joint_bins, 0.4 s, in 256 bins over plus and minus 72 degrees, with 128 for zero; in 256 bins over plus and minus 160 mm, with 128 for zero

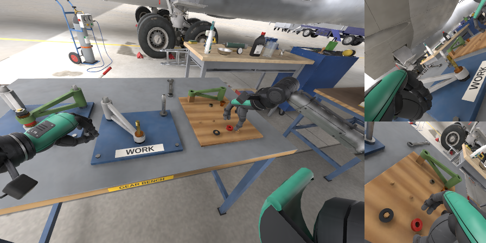R joints 139 116 -117 126 65 -72 27, 413 -469 37, -1 0 -100, 97 -25 -1, 52, tips 15 14 124, 24 81 126, 6 80 126, -10 40 66, -21 39 59. L joints -66 125 63 119 -12 -10 102, 532 10 56, 36 -47 -80, -48 65 -60, 0, tips 15 -41 123, 21 -51 125, 4 -50 125, -12 -51 122, -27 -53 110. Torso joints 179. Base. Head -31 30. Camera 169 -47 372, 63 -45 -64, -51 -86 11

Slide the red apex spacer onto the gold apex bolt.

126 129 126 128 125 132 128 113 128 132 129 128 124 128 129 123 128 128 128 128 128 128 128 128 128 128 128 128 128 128 0 128 128 128 128 128 128 128 128 128 128 128 128 128 128 128 128 128 128 128 128 128
